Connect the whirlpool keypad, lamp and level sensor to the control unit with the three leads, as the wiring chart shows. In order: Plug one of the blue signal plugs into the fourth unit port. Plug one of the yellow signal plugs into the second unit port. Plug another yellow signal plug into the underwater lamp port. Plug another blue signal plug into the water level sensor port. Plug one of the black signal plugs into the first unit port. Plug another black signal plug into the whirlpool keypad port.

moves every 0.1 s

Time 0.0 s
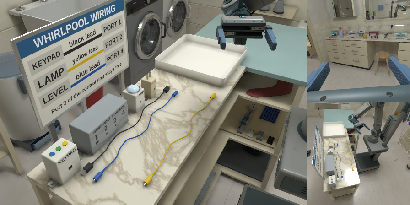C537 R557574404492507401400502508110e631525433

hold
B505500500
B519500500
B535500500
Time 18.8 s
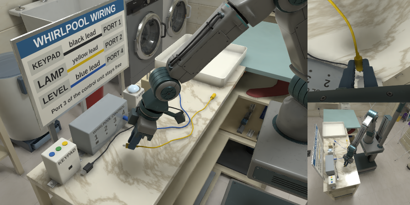C537 R481649394458591498505500400014e571539407

R488502517500520501500
R488503517500520500500
R488504516500520500500
R488505515501520500500
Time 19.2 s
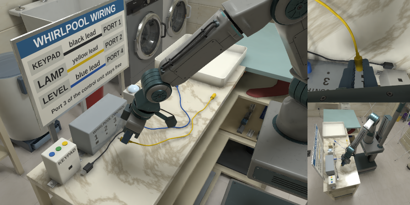C537 R476650401459591510476500403014e569543399

R488507515501520500500e490517476
R488509513500519501500
R487513512500514501500
R486514511500508500500
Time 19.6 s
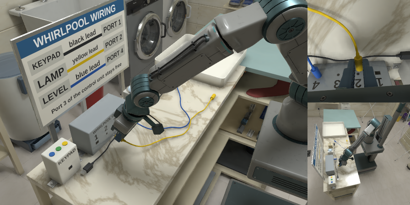C537 R470654407463591520451500413014e563550391

R490510507
R497504502
hold
hold
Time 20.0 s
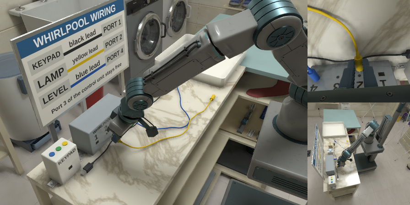C537 R468657408464591521449500414014e560553391

hold
R499500501498501496500
R498499503495502492500
R497500504495502491500
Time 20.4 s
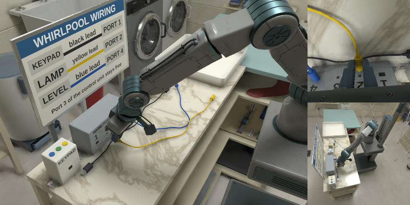C537 R468657409469593519448500415014e558553394

R497500504496501493500
R496500502497500496500
R495500504498500497500
R494500504
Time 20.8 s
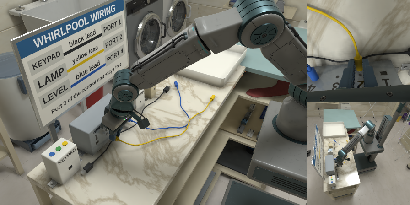C537 R466657410477596515447501415014e555555398

R493500504
R493500505
R492500506
R492499506
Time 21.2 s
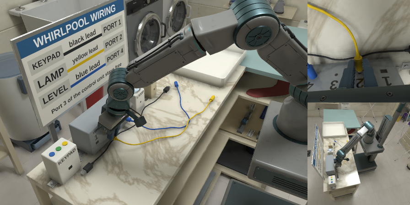C537 R464657411478596515448501415014e553557400

hold
R495499505
hold
hold
R492499507
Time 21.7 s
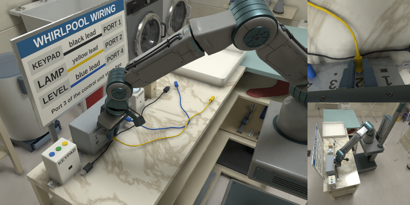C537 R464657411479597514448501415013e552557400

R490499508
R487498510501501503500
R487498510
R489499508
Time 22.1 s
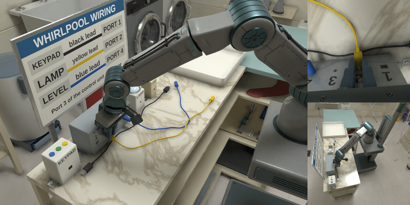C537 R461656413478596516446501416000e551558400

hold
R494504504
hold
hold
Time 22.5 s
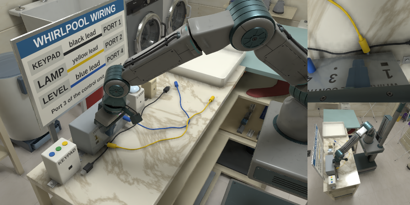C537 R461656413478596515447501415000e551558401

R499501501500500500500
hold
hold
hold
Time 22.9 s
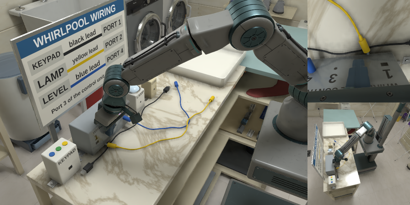C537 R461656413478597514447501415000e551558401

R498501502
R499501499501498501529
R502502496502494504500
R505502492503489507500
R507501491504487509500
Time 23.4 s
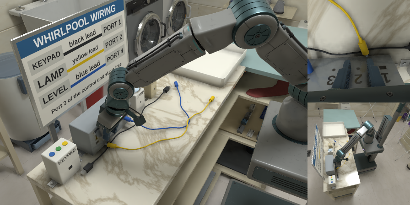C537 R462657412472595515454500411029e554556400

R506501491504486510500
R505504493504486509500
R503508494503487508500
R501513496502490506500
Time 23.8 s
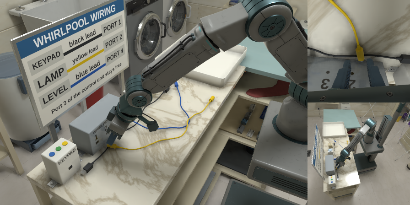C537 R464658408457590512473500404029e558551399

R499516498501494504500
R498516500
R499512500
R499506500
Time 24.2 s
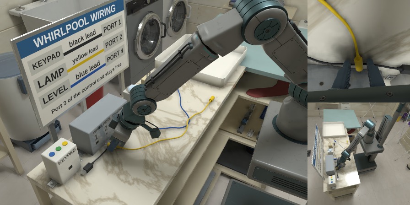C537 R464664407453588511478500403029e556554399

hold
hold
R500500501500500500471
hold
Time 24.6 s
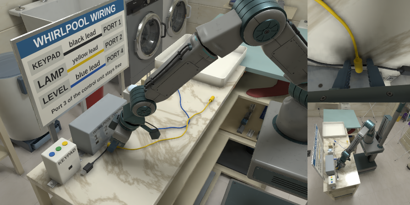C537 R464665407453588511478500403015e556554399

hold
hold
hold
hold
R504494499500504499500
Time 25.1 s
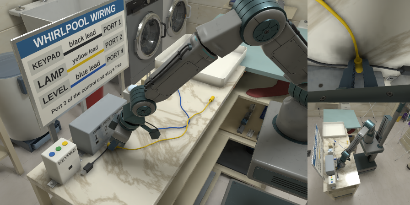C537 R464665408453588511478500403013e556554399

R507488499499509497500
R508486499499513496500
R506488501499515496500
R505490502498516496500
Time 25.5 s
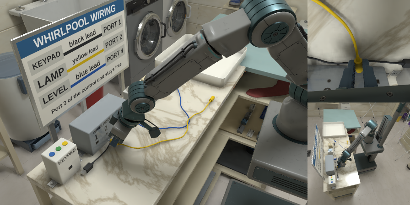C537 R466661407459590516465500407013e559553394

R504490504498515496500
R502494503499510497500
R501498501
hold
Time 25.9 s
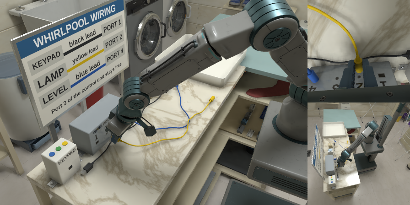C537 R467658408467592520449500414013e559554392

hold
hold
hold
R497500504
R494500507500499500500
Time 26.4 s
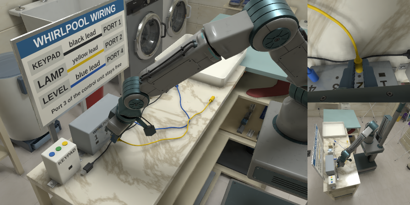C537 R467658409467592521449501414013e559554392

R492500507
R493499505
R493499503
R493500504
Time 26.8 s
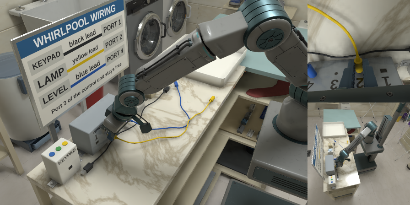C537 R464657411467592520450501414013e557555394

R492500505
R490500506
R489500506
R488501506
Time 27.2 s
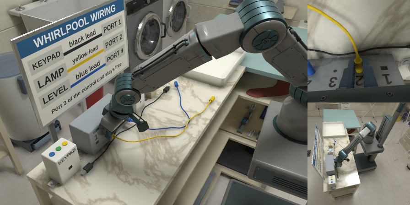C537 R462657412468592520450501414013e555557395

R491500505
hold
hold
R496501502
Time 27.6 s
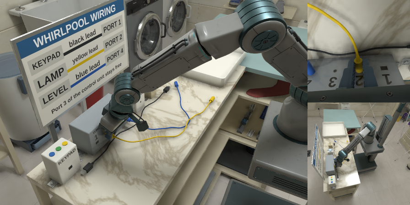C537 R462657412468593520450501414013e555557395

R500501500
R501501499
hold
R501501500
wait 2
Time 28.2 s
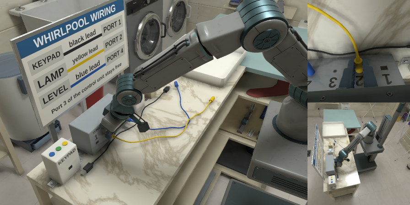C537 R462657412466592520450500414013e556556395

hold
R502500499
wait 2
R500500500500500500500
hold
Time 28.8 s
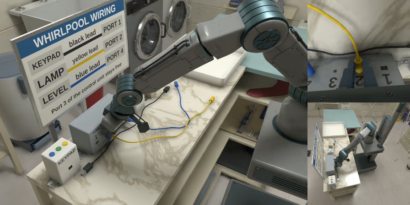C537 R462657412466592521450501414013e556556394

hold
hold
R501500499500500500518
hold
hold
